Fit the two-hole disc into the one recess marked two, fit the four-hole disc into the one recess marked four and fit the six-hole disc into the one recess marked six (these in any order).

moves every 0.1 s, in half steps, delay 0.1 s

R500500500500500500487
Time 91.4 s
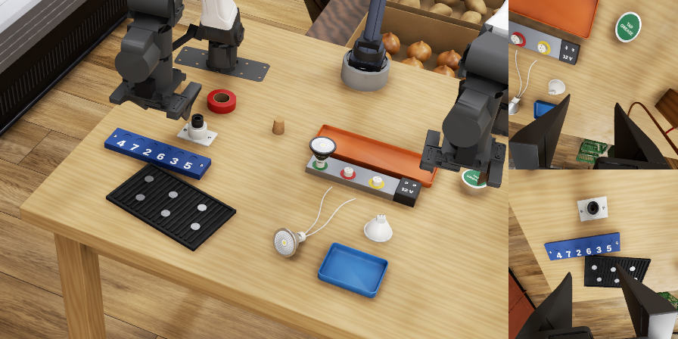C542 R472735547501600499596499471075 L596735513499600500596501470075

R500502500500504498500
R500504500501508496484
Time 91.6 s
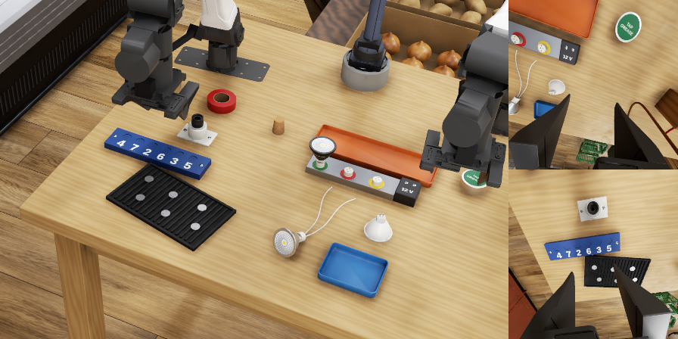C542 R472735547501600499596499470062 L596735513499600500596501470075

R502506498503516493500
R503510493504524491487
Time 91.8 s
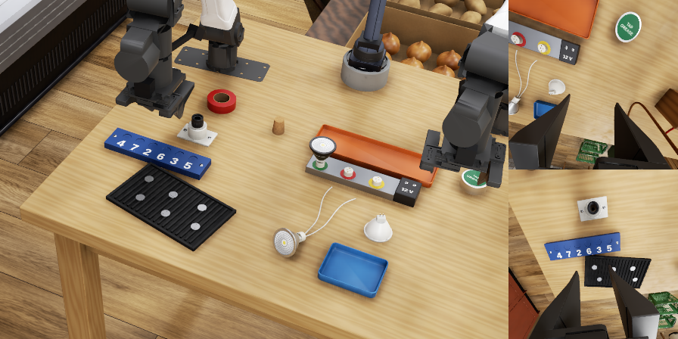C542 R471735547501600499595499470050 L596735513499600500596501470075

R504512487504536489500
R505514483504546487488
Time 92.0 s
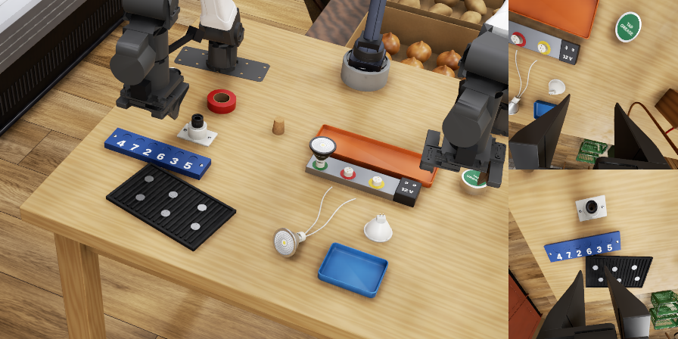C542 R471736547502600500594498465037 L596735513499600500596501470075

R506516478503558483500
R506518477505568481500
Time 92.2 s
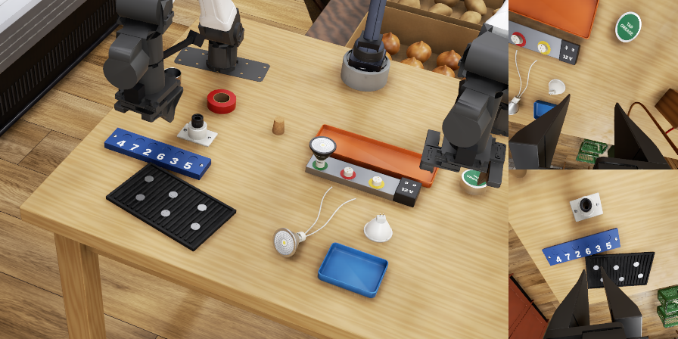C542 R471737545505600501590496456025 L596735513499600500596501470075

R507520470506576478500
R504522465506580477500
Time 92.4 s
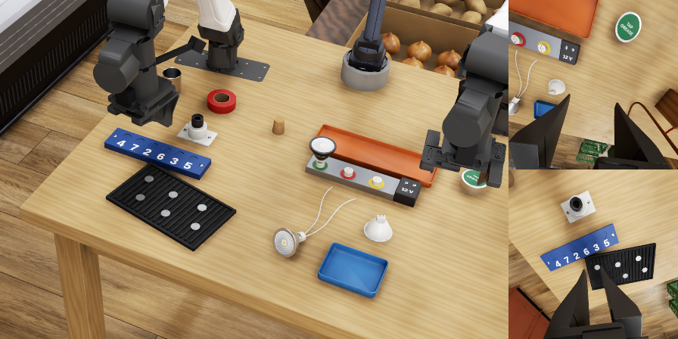C542 R470739544509600500582493443025 L596735513499600500596501470075

R503522461506582477500
R503522461506582477500
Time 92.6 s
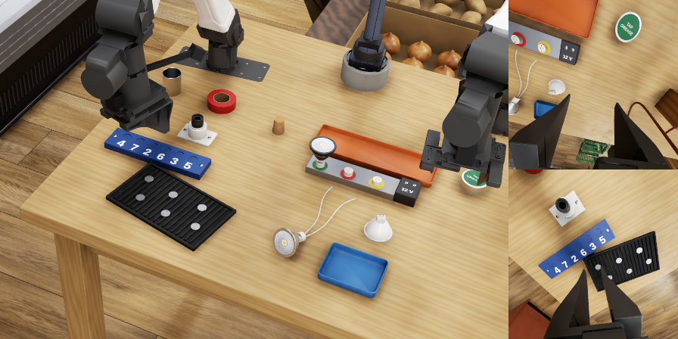C542 R470740543512599500573491433025 L596735513499600500596501470075

R502522459506582477500
R504524455504584477500
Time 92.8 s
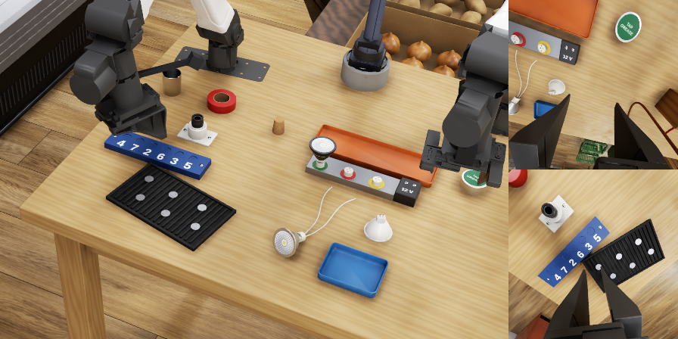C542 R469742540518598499556489418025 L596735513499600500596501470075

R504524455504584477500
R501522453502584477500
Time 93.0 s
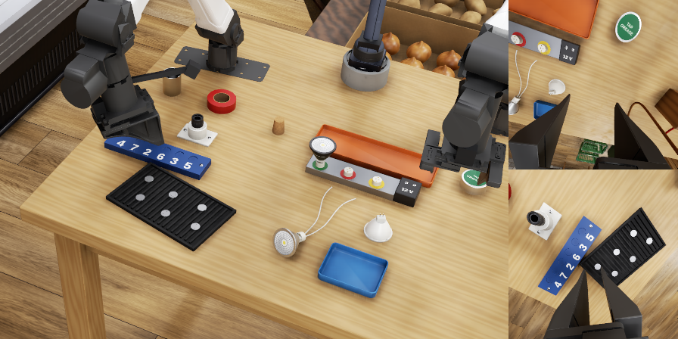C542 R469744538523597497539488409025 L596735513499600500596501470075

R497522454502584477500
R495522454502584477500
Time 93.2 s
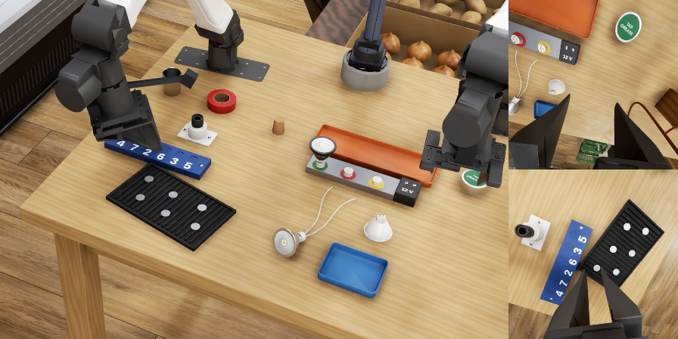C542 R469746536527596494521488403025 L596735513499600500596501470075

R494520456502584477500
R492518459500584478500
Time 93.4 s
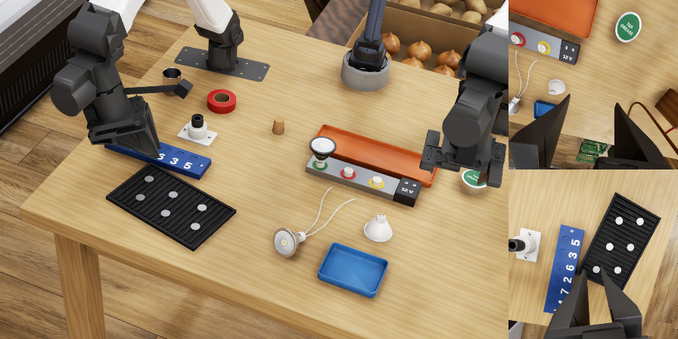C542 R469748535530595491502490401025 L596735513499600500596501470075

R493518463500580480500
R492516467499574482500
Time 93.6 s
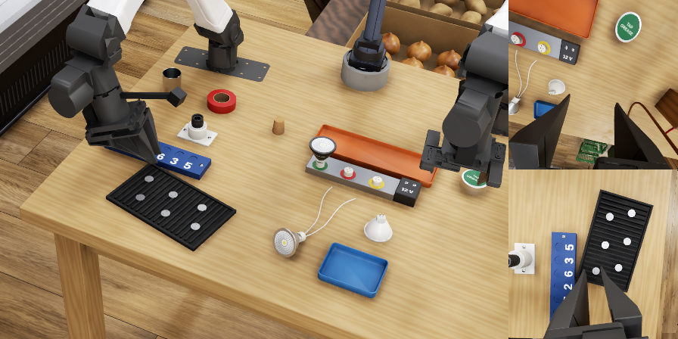C542 R469750533533594487483492402025 L596735513499600500596501470075

R490516469499564484500
R489514472497554486500
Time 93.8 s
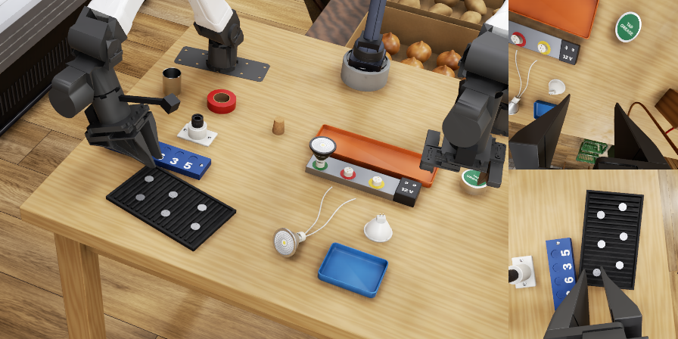C542 R469752533534592483467494406025 L596735513499600500596501470075

R489512476496542491500
R490508479495530493500
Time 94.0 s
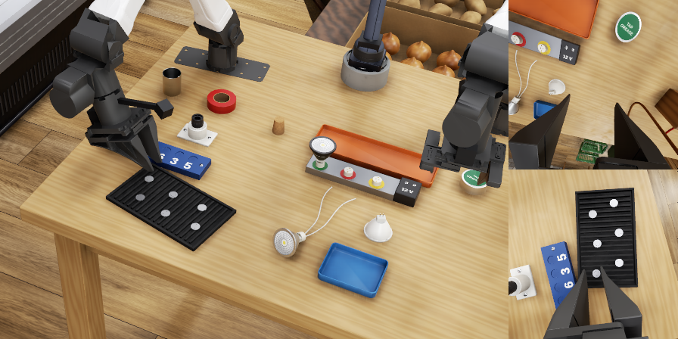C542 R468754532534592479456497410025 L596735513499600500596501470075

R493508483495520495500
R493510485
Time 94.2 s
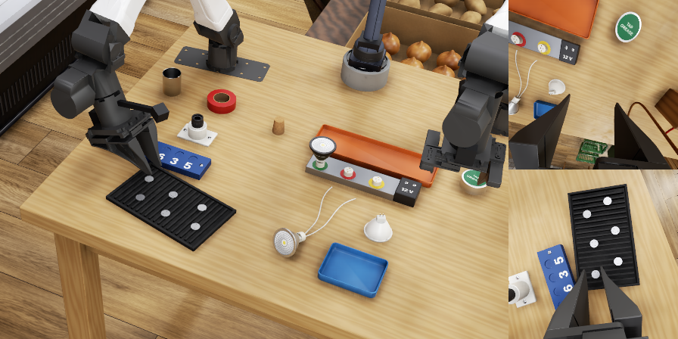C542 R468755531534591477450497414025 L596735513499600500596501470075

R496508489
R497506493498504498500
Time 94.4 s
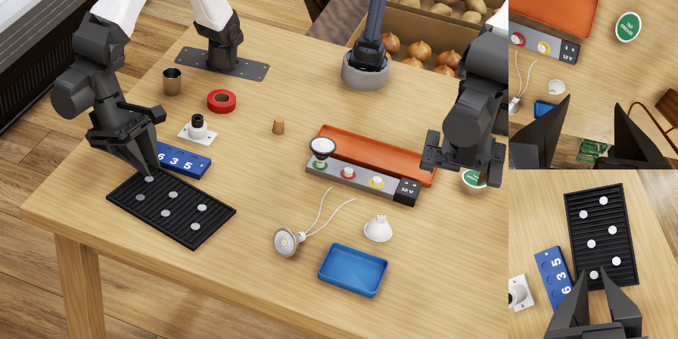C542 R467756530534591475447497415025 L596735513499600500596501470075

hold
hold
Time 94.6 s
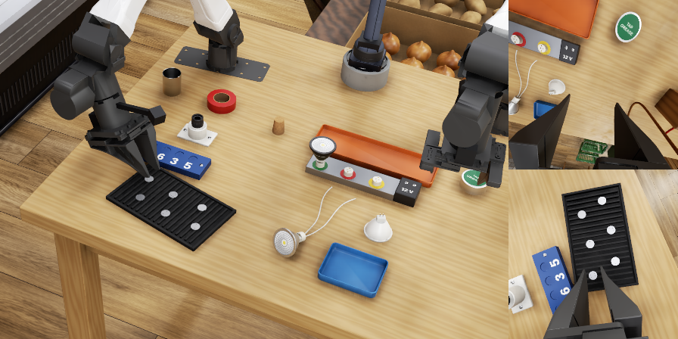C542 R467756530534591475447496415025 L596735513499600500596501470075

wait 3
R500502498
hold
hold
R498504502502504498500
R499508504504504497500
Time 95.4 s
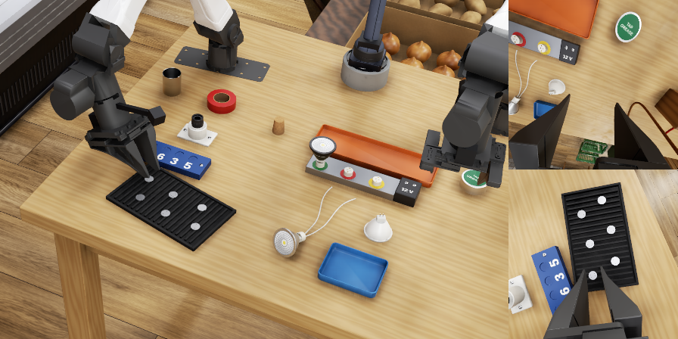C542 R467757530534591475447496415025 L596735513499600500596501470075

R497514507505504495500
R498520509505504495500
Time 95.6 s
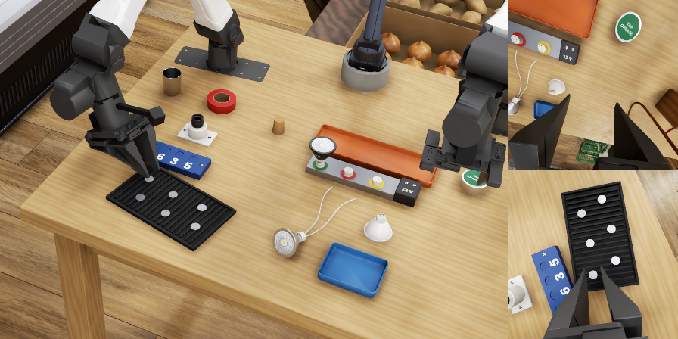C542 R467757531534591475446497416025 L596735513499600500596501470075

R498526509507504495500
R500526508507504495500
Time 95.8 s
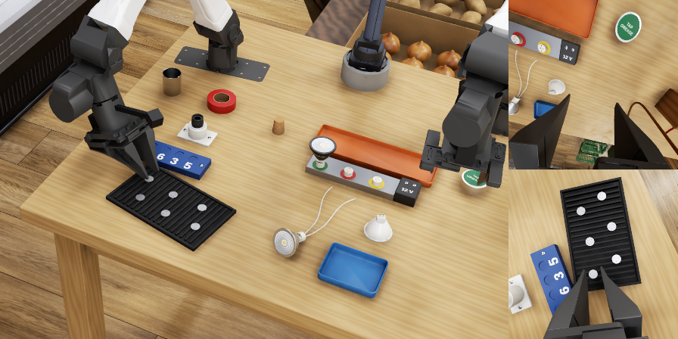C542 R466758531535591476446499416025 L596735513499600500596501470075

R497524505507504495500
R496520503
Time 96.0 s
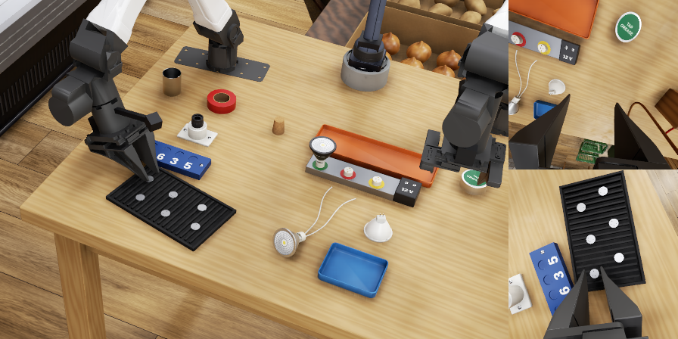C542 R467760532536591478445501416025 L596735513499600500596501470075

R494516501
hold
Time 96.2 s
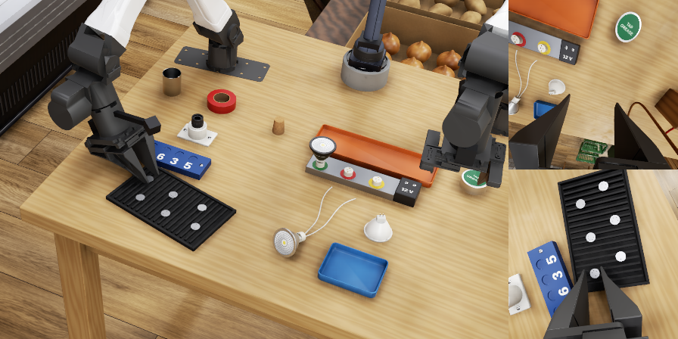C542 R466762532537591479445503416025 L596735513499600500596501470075

R496508499502502500500
R496508499502502500500
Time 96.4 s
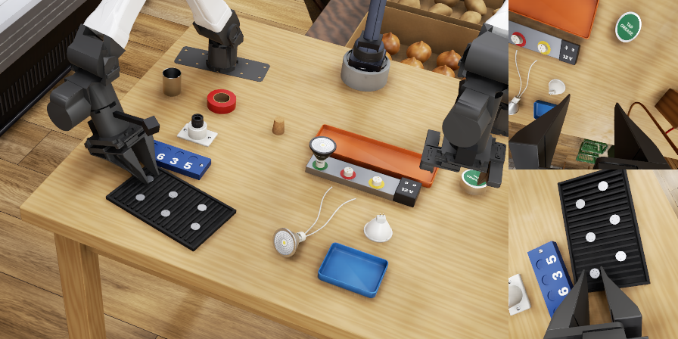C542 R466762532537590479445503417025 L596735513499600500596501470075

hold
hold
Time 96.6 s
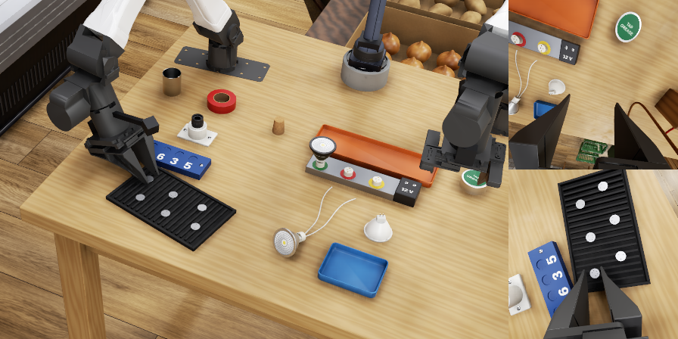C542 R466762532538590479445504417025 L596735513499600500596501470075

hold
R494508499503502504497
hold
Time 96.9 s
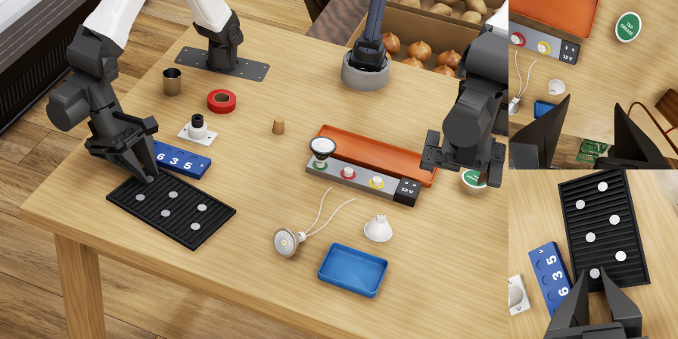C542 R467762532538590479445504417025 L596735513499600500596501470075

R494508501503502504497
hold
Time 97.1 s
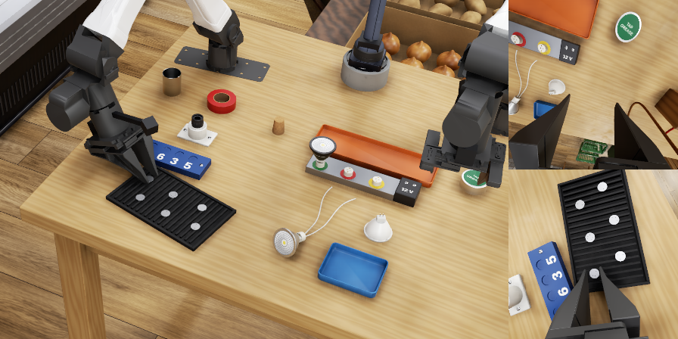C542 R467762532538590479445504417022 L596735513499600500596501470075

R494508501502502502497
hold
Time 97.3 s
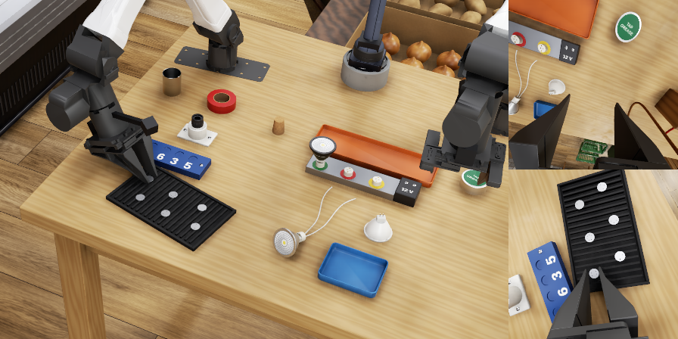C542 R466762532538590478445503417020 L596735513499600500596501470075

R496508503502502502497
hold
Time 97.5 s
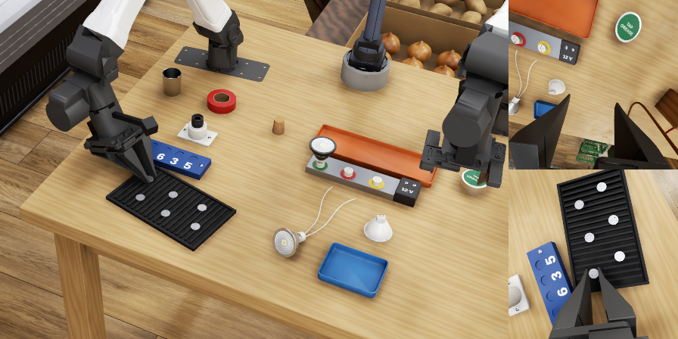C542 R466762532538590478445503417017 L596735513499600500596501470075

R496500503
R497490505
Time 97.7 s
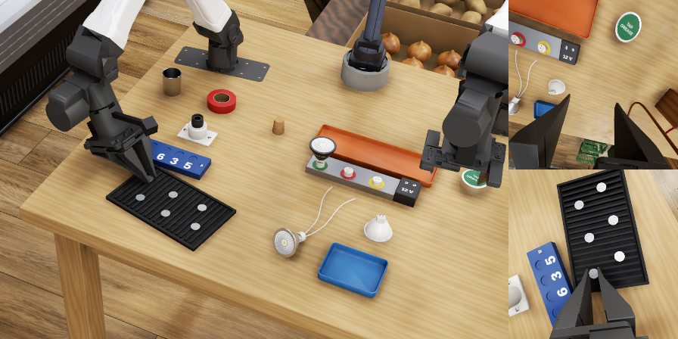C542 R466762532538590478444503417015 L596735513499600500596501470075

R500474508505498505500
R504456511506492511500
R509448527508484519500
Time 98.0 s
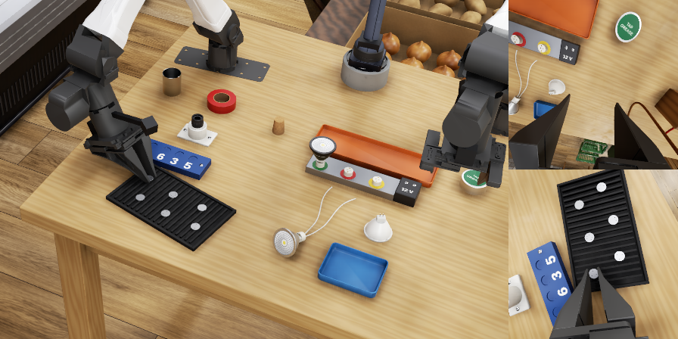C542 R466761532538590478445503417015 L596735513499600500596501470075

R512456551511476528500
R514472573515468538500
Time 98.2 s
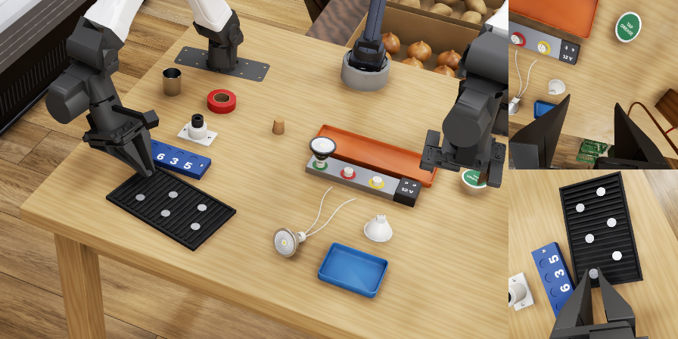C542 R466757532535591479446501416015 L596735513499600500596501470075

R510490586519464545500
R506502588520462551500
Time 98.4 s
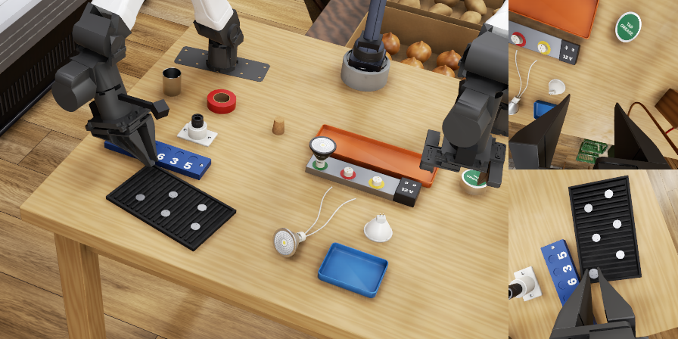C542 R468753535530594482451499413015 L596735513499600500596501470075

R502510585520460553500
R498518574518464552500
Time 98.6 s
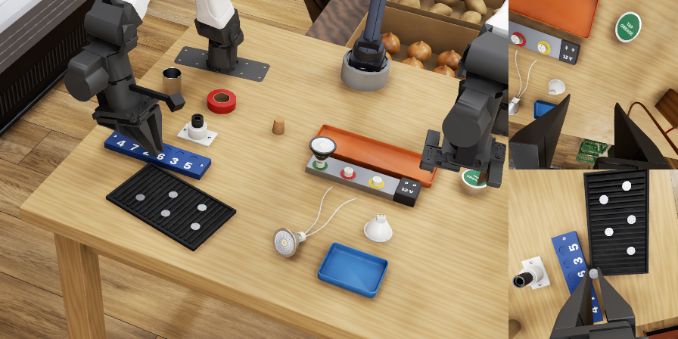C542 R470753541521597488459498409015 L596735513499600500596501470075

R497524558514470544500
R493526536510480533500
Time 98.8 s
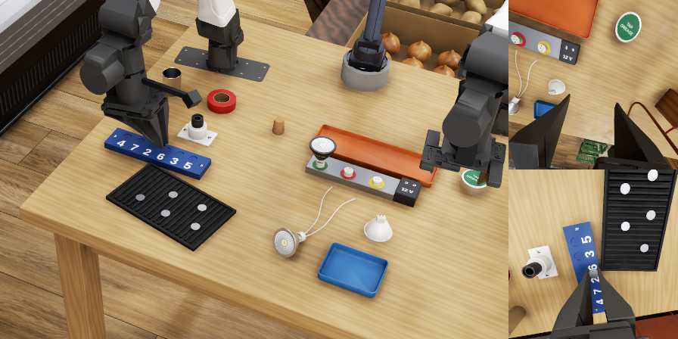C542 R471753547511599494467498405015 L596735513499600500596501470075

R491524516
R490518502503496514500
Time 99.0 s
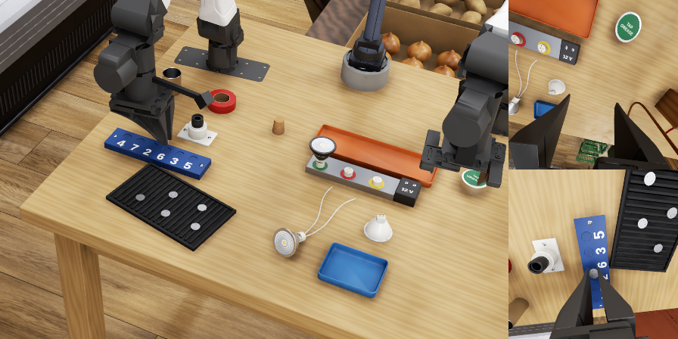C542 R472755551503600498473499404015 L596735513499600500596501470075

hold
R493506495
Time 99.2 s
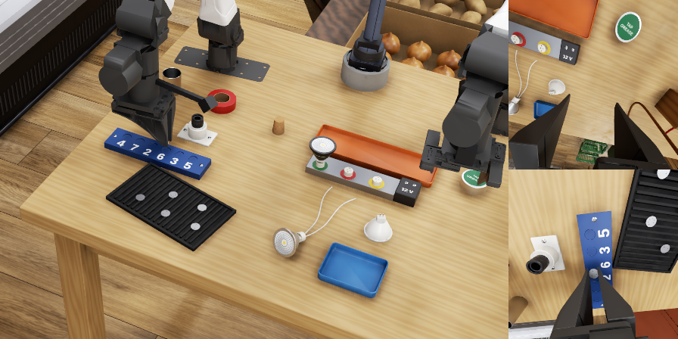C542 R472757552500600499475500403015 L596735513499600500596501470075

hold
hold
